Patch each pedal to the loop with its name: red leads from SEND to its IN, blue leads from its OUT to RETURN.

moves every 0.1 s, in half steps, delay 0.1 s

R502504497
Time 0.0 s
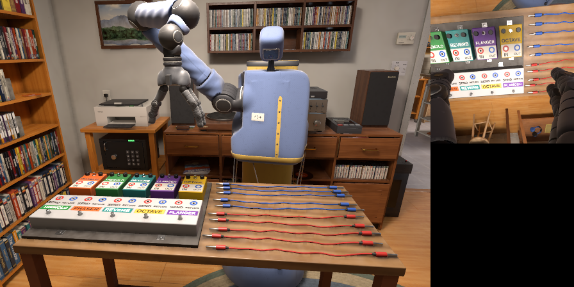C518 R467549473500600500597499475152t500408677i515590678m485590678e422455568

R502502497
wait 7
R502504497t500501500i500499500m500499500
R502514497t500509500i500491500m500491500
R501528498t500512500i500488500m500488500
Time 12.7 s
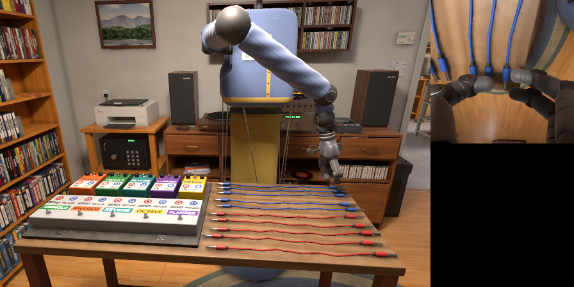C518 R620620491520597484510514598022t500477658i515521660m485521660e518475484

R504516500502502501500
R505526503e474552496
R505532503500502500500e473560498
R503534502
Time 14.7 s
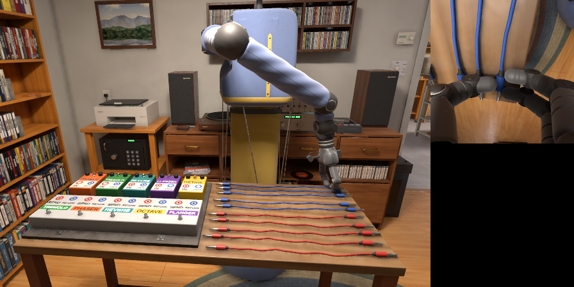C518 R621628492519597484512514598008t500481658i515512659m485510660e517487484

Ri500497501m500500499
Rt500504498i500500501m500497498
Rt500510496i500496498m500492497
Rt500515492i500492495m500488494
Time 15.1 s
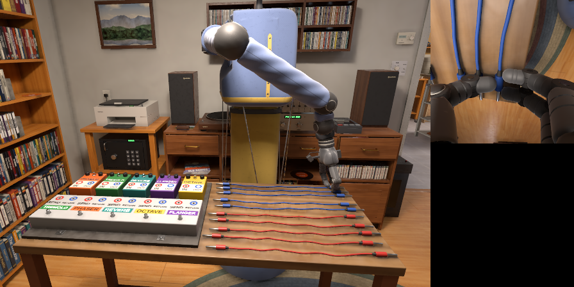C518 R621628492519597484512514598007t500480659i515510659m485509660e517487484

Rt500516491i500490495m500487493
Rt500516491m500486492
hold
Ri500490494
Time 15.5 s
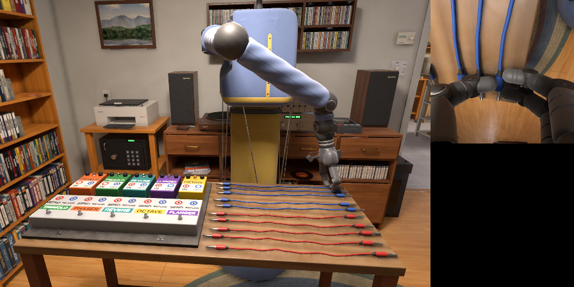C518 R621628492519597484512514598006t500481659i515510659m485510660e517487484

hold
hold
hold
R501500498500502500500
R501486498
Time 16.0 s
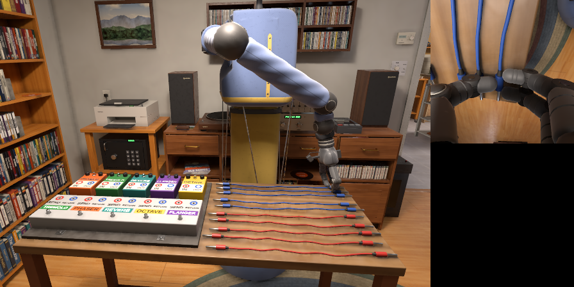C518 R621628492519597484512514598006t500481659i515510659m485510660e517487484

R497464498502508497500t500515491i500491495m500486493
R488446497504520493500t500512493i500493496m500489494
R477426500507532488500
R466408503510542483500t500513493i500492496m500488494e407452495
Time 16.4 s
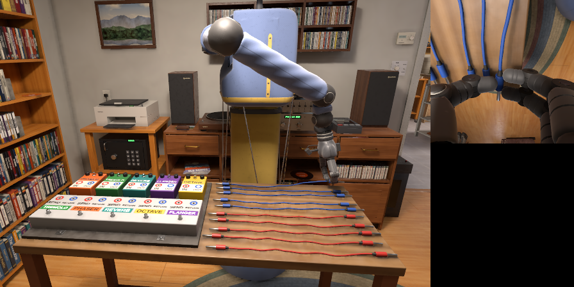C518 R619620492521596484520512597006t500481659i515510659m485510661e512483484

R454392503513552478500t500514492i500491495m500487493e385446501
R445384502516560474500t500515491i500490494m500486492e369452507
R435386503519568472500t500516490i500489493m500485491e351458518
R430394504526574469500e341472528
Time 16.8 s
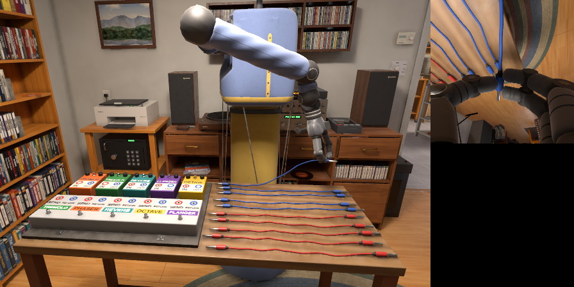C518 R608593493531593482560496580006t500482659i515510660m485510661e490474485

R426410507530574466500e337488537
R424418503531574468500e336492548
R422432505531570468500e342492556
R422440505534570467500e343486566
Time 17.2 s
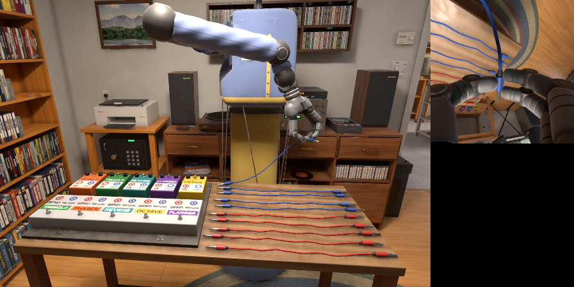C518 R592574495543588480587466534006t500482659i515510660m485510661e458471492

R422442505537568466500e347490576
R424456506539564467500e348512586
R422460505541560467500e347522599
R421466504541558467500e353526608
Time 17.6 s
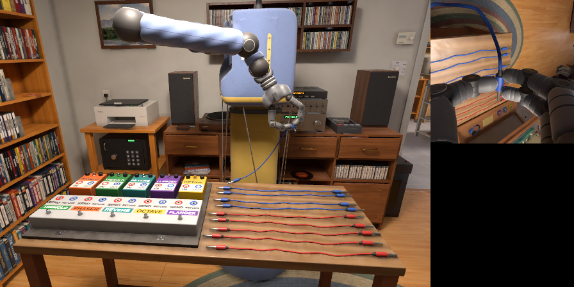C518 R575561497554582478579442479006t500482659i515510660m485510661e429471506

R420472505543558468500e359524618
R421474506543554468500
R421476504545552469500
R418478504545550469500
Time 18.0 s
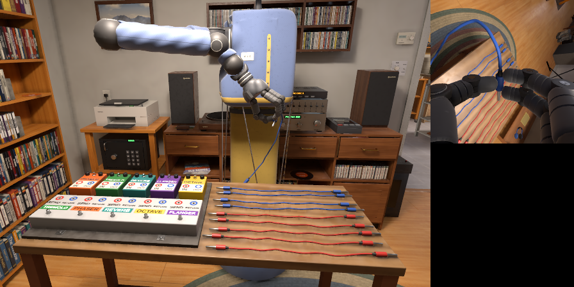C518 R558554499564574478545441433006t500482659i515510660m485510661e402476528

R415480505546548470500e389520653
R413480506546546470500e399512659
R408478505546544470500e406510667
R405476506545540471500e416508674
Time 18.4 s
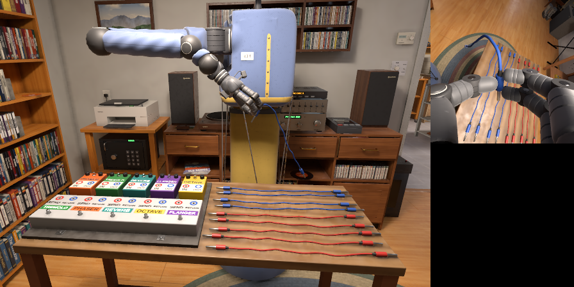C518 R542549501571567477509459409006t500481659i515510660m485510661e382480554

R405474506543536475500e429502668
R411472505537528478500e443496660
R416474503528520484500e454494645
R422472502519514488500e464490637
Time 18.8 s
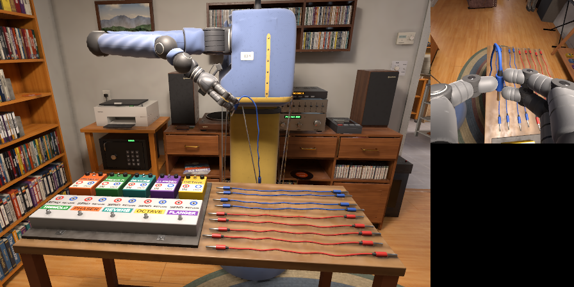C518 R521542503577559477478490403006t500481659i515510660m485510661e370481583

R432472504510506495500
R441472502t500515491i500490494
R449474500
R459468499500500500500t500516490
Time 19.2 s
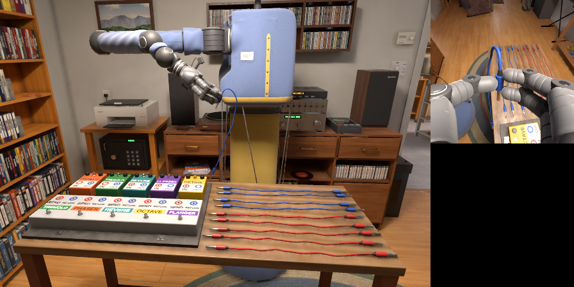C518 R504535505579557477472500404006t500481660i515510660m485510661e365479601

R470464496t500515491
R481460481t500512493i500493496m500488493
R489458456
R493460426
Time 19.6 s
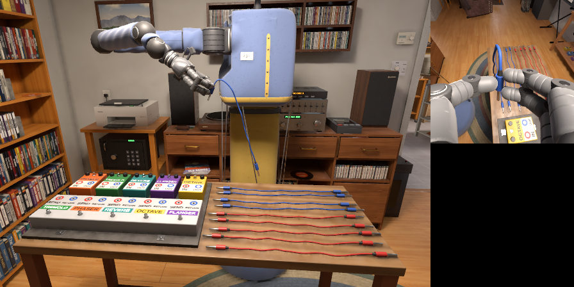C518 R497526503579557477472500404006t500481660i515510660m485510661e365477607

R494464401
R492470385e508482456
R491480383e512482453
R490488384t500514492i500491495m500486492e517488452
